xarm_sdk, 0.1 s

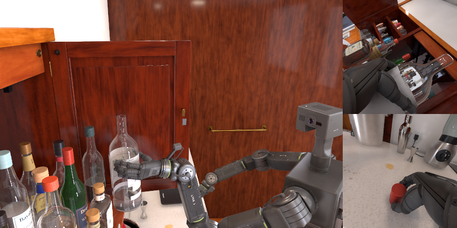R 591 53 937, -29 34 -90, 77 64 0, 35, tips 12 17 104, 20 65 106, 5 65 105, -8 36 47, -19 35 43. L 503 558 1493, 89 33 31, 34 -94 0, 81, tips 12 15 102, 16 -87 104, 2 -87 106, -12 -86 103, -25 -90 85. Camera -124 1041 1888, 63 -71 -31, -75 -67 0
right.set_servo_cartesian([590.6, 53.0, 936.8, -179.8, -26.2, 129.9])
right.set_gripper_position(370)
right.move_thumb(11.7, 17.1, 104.2)
right.move_index(19.6, 64.7, 105.5)
right.move_middle(4.9, 64.8, 105.1)
right.move_ring(-8.2, 36.4, 46.9)
right.move_little(-18.6, 35.2, 42.8)
left.set_servo_cartesian([503.3, 557.7, 1492.6, 0.3, -72.2, -160.2])
left.set_gripper_position(850)
left.move_thumb(12.1, 14.6, 101.6)
left.move_index(16.2, -87.0, 104.3)
left.move_middle(2.0, -86.7, 106.2)
left.move_ring(-11.6, -86.3, 103.2)
left.move_little(-25.1, -89.5, 84.8)

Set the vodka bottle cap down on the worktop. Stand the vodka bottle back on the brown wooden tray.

right.set_servo_cartesian([590.2, 52.3, 937.2, -179.8, -26.2, 129.9])
right.set_gripper_position(588)
right.move_thumb(12.7, 5.1, 104.2)
right.move_index(19.6, 75.1, 105.5)
right.move_middle(4.9, 72.8, 105.1)
right.move_ring(-8.2, 34.4, 51.9)
right.move_little(-17.6, 33.2, 46.8)
left.set_servo_cartesian([530.7, 596.1, 1494.3, -0.2, -71.8, -153.8])
left.set_gripper_position(779)
left.move_thumb(16.4, -20.4, 106.5)
left.move_index(16.8, -67.2, 106.9)
left.move_middle(3.3, -77.7, 107.0)
left.move_ring(-10.5, -79.7, 104.4)
left.move_little(-25.1, -87.8, 85.9)
